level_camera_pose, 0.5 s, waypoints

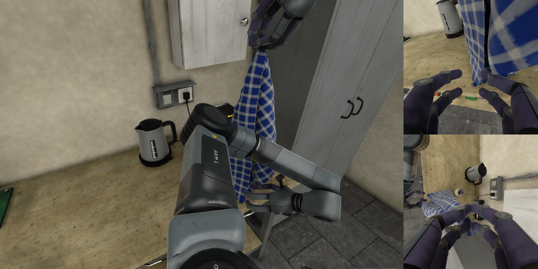R 167 112 629, -37 83 41, -40 -54 74, 0, tips 22 -5 176, 22 7 177, -22 9 177, -22 -10 176. L 189 658 517, -61 53 59, 77 23 59, 36, tips 22 28 176, 22 -28 176, -22 -27 176, -22 28 176. Camera 748, -1 57 82, 100 2 0
R542528407463583541460446574000t500500500i500500500m500500500r500500500 L547664379439553559577523559036t500500500i500500500m500500500r500500500

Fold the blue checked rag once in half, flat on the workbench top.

Rt500534478i500450463m500452465r500547467 L547668387433551554572528563036
